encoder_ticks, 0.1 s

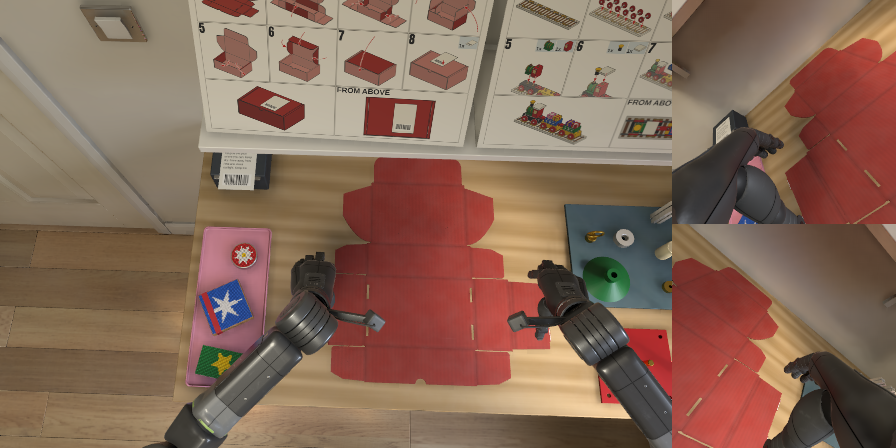R joints 88 13 -68 69 52 -82 41, 644 -31 145, -9 -5 -99, 98 17 -10, 96, tips 15 -11 123, 21 104 125, 4 105 125, -12 106 122, -28 104 103. L joints 78 60 -59 97 60 -83 41, 560 358 145, -10 1 -99, -98 -17 10, 96, tips 15 12 123, 21 -106 124, 4 -106 125, -13 -107 122, -28 -104 102. Torso joints 209. Base. Camera 358 275 1163, 32 9 -94, 25 -97 -1
3048,2194,1276,2838,2638,1110,2510,96,15,-11,123,21,104,125,4,105,125,-12,106,122,-28,104,103,2936,2730,1380,3155,2731,1106,2518,96,15,12,123,21,-106,124,4,-106,125,-13,-107,122,-28,-104,102,209,0,0,2048

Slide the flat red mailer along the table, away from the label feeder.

3020,2157,1266,2736,2627,1176,2455,92,15,-7,124,21,99,126,4,100,125,-12,101,122,-28,101,104,2898,2703,1364,3099,2695,1157,2513,96,15,12,123,21,-106,124,4,-106,125,-13,-107,122,-28,-104,102,208,0,0,2048
